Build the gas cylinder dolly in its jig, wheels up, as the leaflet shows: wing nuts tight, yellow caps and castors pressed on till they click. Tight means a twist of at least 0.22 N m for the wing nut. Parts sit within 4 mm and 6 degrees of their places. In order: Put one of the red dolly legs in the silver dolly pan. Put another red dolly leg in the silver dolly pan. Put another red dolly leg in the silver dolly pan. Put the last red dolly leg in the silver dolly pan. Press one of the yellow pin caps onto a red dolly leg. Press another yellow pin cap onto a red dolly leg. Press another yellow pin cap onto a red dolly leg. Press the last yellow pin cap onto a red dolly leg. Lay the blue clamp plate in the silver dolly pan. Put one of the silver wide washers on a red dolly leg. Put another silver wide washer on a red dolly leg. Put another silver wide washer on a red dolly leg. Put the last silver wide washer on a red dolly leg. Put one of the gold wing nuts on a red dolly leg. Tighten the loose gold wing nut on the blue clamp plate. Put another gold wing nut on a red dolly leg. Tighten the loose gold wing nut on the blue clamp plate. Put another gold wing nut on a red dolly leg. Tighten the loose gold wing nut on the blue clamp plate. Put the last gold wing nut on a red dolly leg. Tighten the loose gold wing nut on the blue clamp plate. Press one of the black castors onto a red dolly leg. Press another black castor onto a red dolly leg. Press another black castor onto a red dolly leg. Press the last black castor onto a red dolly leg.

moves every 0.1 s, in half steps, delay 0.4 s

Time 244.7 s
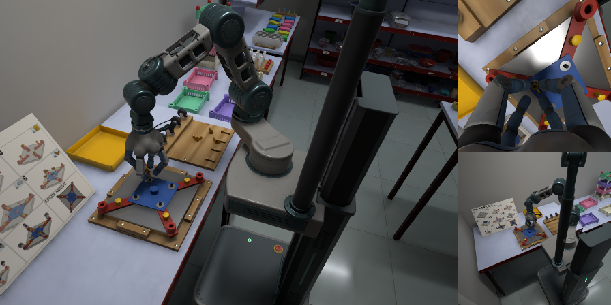C539 R452665429500600500496500400029t500476657i524500658m500524657r476500658e503559460

R500508500500440500500
R500520500500460500500e497512497
R500536500499480502500
R502538501
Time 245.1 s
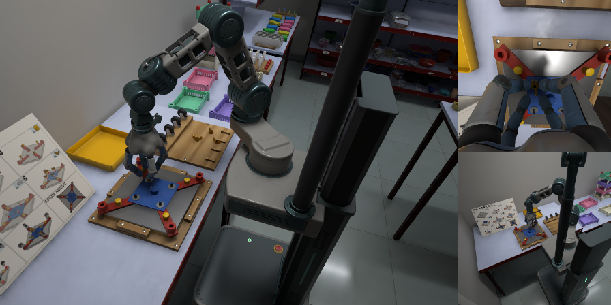C539 R452665429500600500555500416029t500476657i524500658m500524657r476500658e503559460

R500522500
hold
hold
Rt500504500i495500500m500496500r506500500
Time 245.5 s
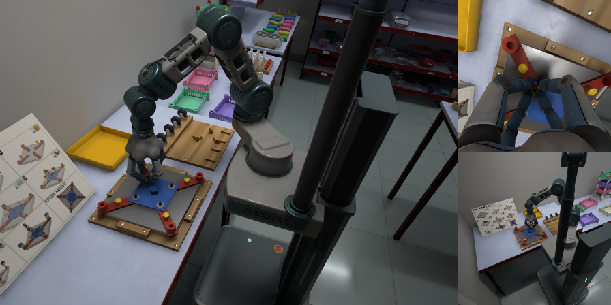C539 R452670429500600500573500432029t500476657i524500658m500524657r476500658e502561459

hold
Rt500504500i495500500m500495500r506500499
Rt500504500i495500500m500495500r506500499
Rt500504500i495500500m500495500r506500500
Rt500504500i495500500m500495500
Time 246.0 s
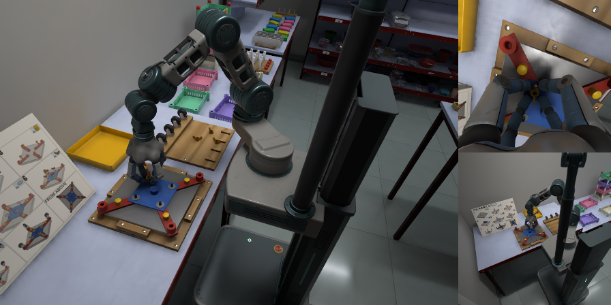C539 R452672429500600500573500432028t500477657i524500658m500524657r476500658e501562459

Rt500504500i499500500m500495500r499500500
Rt500505500m500501500r499500499
Rt500504498i491500496m500493497r510500496
Rt500508495i483500491m500485491r519500491
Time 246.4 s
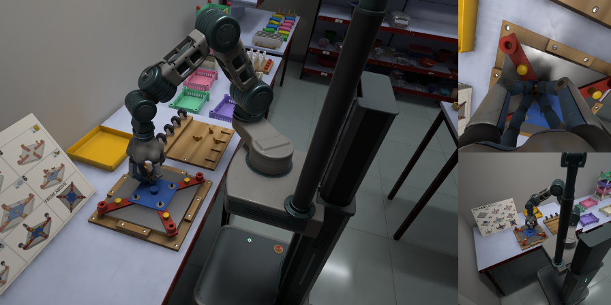C539 R452672429500600500573500432017t500482657i518500658m500518657r483500658e501562459

R500500500500504500500t500509494i481500490m500482490
R500500500501532498500i483500491
R500500500501562498500m500484491
R500500500500580500500
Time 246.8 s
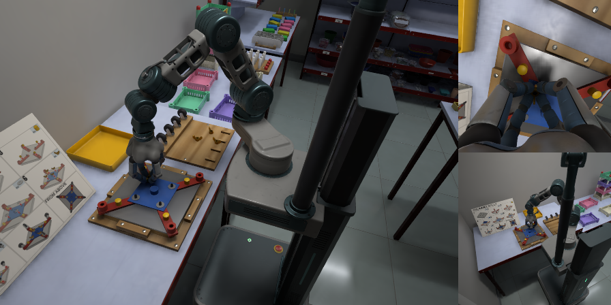C539 R452672429500600500573500432013t500485658i516500658m500517658r484500658e501562459

R500500500500586500500t500510495i481500490m500482490r519500490
R500500500500586500500t500511494i479500488m500480489r521500488
R500500500500584500500t500512493i477500486m500478487r523500486
R500500500500570500500
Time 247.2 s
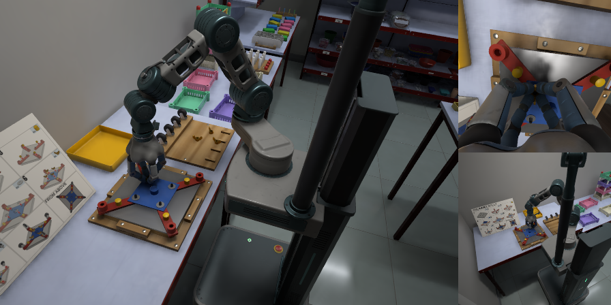C539 R452672429500600500551500414011t500485656i516500657m500516657r485500658e500562458

R500500500500550500500
R500498500500528500500t500510495i480500489m501480489r520500489
Rt500507496i484500491m501484491r516500491
Rm501484491
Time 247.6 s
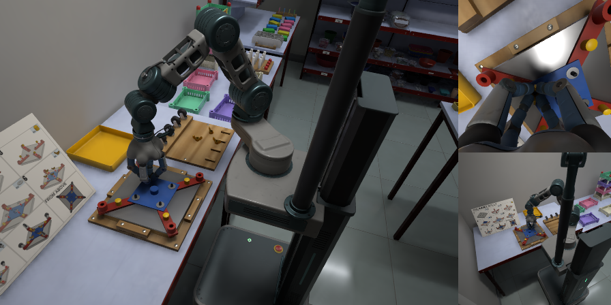C539 R452672429500600500493500400011t500486656i515500657m500515657r486500657e500561458

Rm501484491
Ri484501491m501484491
R500500500500520500500
R500500500500564500500e506504502
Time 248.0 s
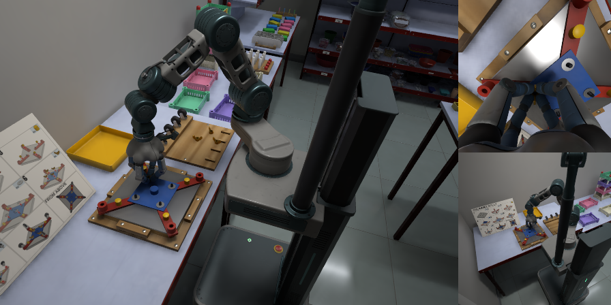C539 R452672429500600500476500403011t500485656i516500657m500516657r485500658e500561458

R500498500500598500500
R500498500500612500500t500509496i483501491m501483491r518501490
R500500500500600500500t500510495i480501489m501481489r520501488
R500498500500574500500t500512494i478501487m501479488r522501487
R500498500498544499500i477501487m501478487r523501486
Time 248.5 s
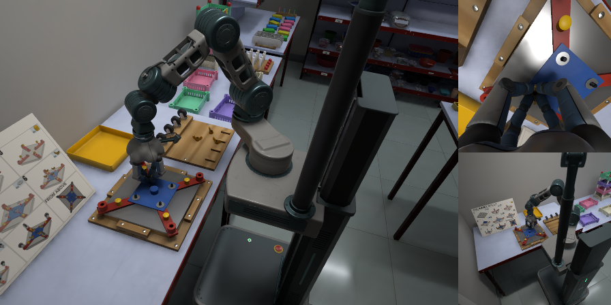C539 R452672429500600500449500414011t500485656i516500657m500515657r485500657e501562458

Rt500510495i480501489m501481489r521501488
R498498499500504500500t500508497i484501492m502485492r517501491
Ri484501492m502484492r517501491
Ri484501491m502485492r517501491
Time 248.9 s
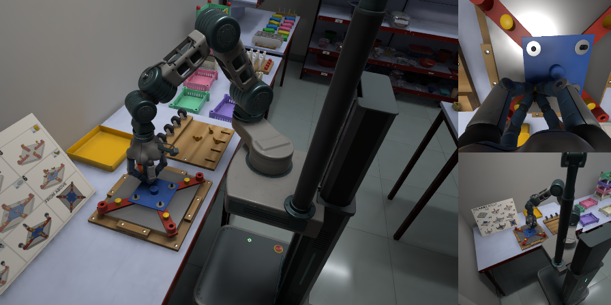C539 R452672429500600501409500460011t500485656i515500657m500515657r486500657e501562458

R500500500500504500500t500510495i480501489m502481490r520501489
R500500500500540500500t500512493i478501487m502479488r522501487
R500500500500582500500t500513493i477501487m502478487r523501486e506504502
R500500500500606500500i477501487m502478487r524501486
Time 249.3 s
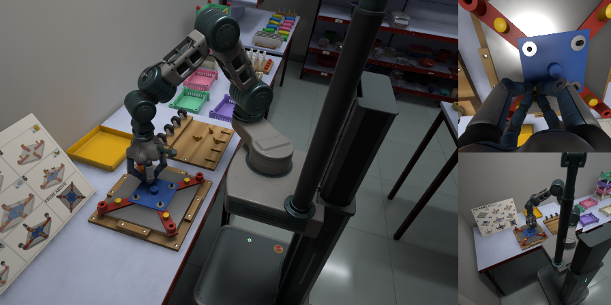C539 R452672429500600500407500464011t500485657i516500658m500515657r485500658e501562458

R500498500499610502500i478501487m502478487r524501486
R498500499500586500500i477501487m502478487r523501486
R498498499500558500500i478501487m502478487r523501486
R497498501500530500500i478501487m502478487r524501486
